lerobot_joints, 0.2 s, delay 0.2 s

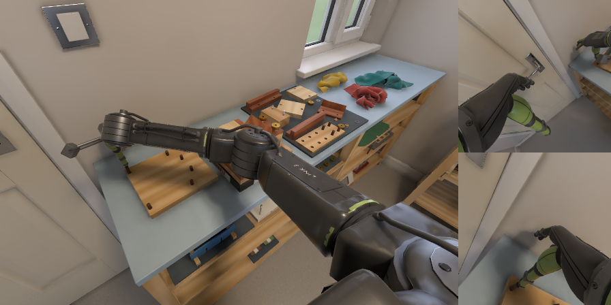R joints 75 4 -75 64 28 -59 55, 676 60 82, 29 6 -96, 94 20 29, 96, tips 15 -12 123, 24 106 124, 7 106 125, -10 40 66, -21 39 59. L joints 109 65 -72 102 83 -93 36, 480 329 318, 0 0 -100, -100 0 0, 96, tips 15 12 123, 21 -106 124, 4 -106 125, -13 -107 122, -28 -104 102. Torso joints 340. Base. Camera 97 -35 514, 65 -33 -69, -45 -89 0
{"right_j1.pos": 74.8, "right_j2.pos": 4.2, "right_j3.pos": -75.2, "right_j4.pos": 63.9, "right_j5.pos": 28.2, "right_j6.pos": -58.9, "right_j7.pos": 55.2, "right_grip.pos": 100, "right_thumb_x.pos": 15.3, "right_thumb_y.pos": -12.0, "right_thumb_z.pos": 122.6, "right_index_x.pos": 24.1, "right_index_y.pos": 106.2, "right_index_z.pos": 124.0, "right_middle_x.pos": 6.6, "right_middle_y.pos": 106.4, "right_middle_z.pos": 125.4, "right_ring_x.pos": -9.6, "right_ring_y.pos": 40.0, "right_ring_z.pos": 65.9, "right_little_x.pos": -21.1, "right_little_y.pos": 39.3, "right_little_z.pos": 59.3, "left_j1.pos": 108.7, "left_j2.pos": 64.5, "left_j3.pos": -71.6, "left_j4.pos": 102.0, "left_j5.pos": 82.7, "left_j6.pos": -93.4, "left_j7.pos": 36.0, "left_grip.pos": 100, "left_thumb_x.pos": 15.1, "left_thumb_y.pos": 12.0, "left_thumb_z.pos": 123.1, "left_index_x.pos": 21.1, "left_index_y.pos": -105.7, "left_index_z.pos": 124.2, "left_middle_x.pos": 4.0, "left_middle_y.pos": -106.2, "left_middle_z.pos": 125.3, "left_ring_x.pos": -12.5, "left_ring_y.pos": -106.9, "left_ring_z.pos": 121.5, "left_little_x.pos": -28.1, "left_little_y.pos": -104.4, "left_little_z.pos": 102.2, "t1.pos": 340.0, "forward.pos": 0.0, "left.pos": 0.0, "turn_left.pos": 0.0}

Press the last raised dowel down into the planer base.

{"right_j1.pos": 73.6, "right_j2.pos": 3.7, "right_j3.pos": -75.5, "right_j4.pos": 62.7, "right_j5.pos": 27.1, "right_j6.pos": -57.6, "right_j7.pos": 55.6, "right_grip.pos": 100, "right_thumb_x.pos": 15.6, "right_thumb_y.pos": -12.1, "right_thumb_z.pos": 123.1, "right_index_x.pos": 24.1, "right_index_y.pos": 106.2, "right_index_z.pos": 124.0, "right_middle_x.pos": 6.6, "right_middle_y.pos": 106.6, "right_middle_z.pos": 125.3, "right_ring_x.pos": -9.7, "right_ring_y.pos": 40.0, "right_ring_z.pos": 65.8, "right_little_x.pos": -20.9, "right_little_y.pos": 39.2, "right_little_z.pos": 59.3, "left_j1.pos": 108.7, "left_j2.pos": 64.5, "left_j3.pos": -71.6, "left_j4.pos": 101.9, "left_j5.pos": 82.6, "left_j6.pos": -93.4, "left_j7.pos": 35.9, "left_grip.pos": 100, "left_thumb_x.pos": 15.1, "left_thumb_y.pos": 12.0, "left_thumb_z.pos": 123.1, "left_index_x.pos": 21.1, "left_index_y.pos": -105.7, "left_index_z.pos": 124.2, "left_middle_x.pos": 4.0, "left_middle_y.pos": -106.2, "left_middle_z.pos": 125.3, "left_ring_x.pos": -12.5, "left_ring_y.pos": -106.9, "left_ring_z.pos": 121.5, "left_little_x.pos": -28.1, "left_little_y.pos": -104.4, "left_little_z.pos": 102.2, "t1.pos": 339.9, "forward.pos": -0.1, "left.pos": 0.2, "turn_left.pos": 0.0}
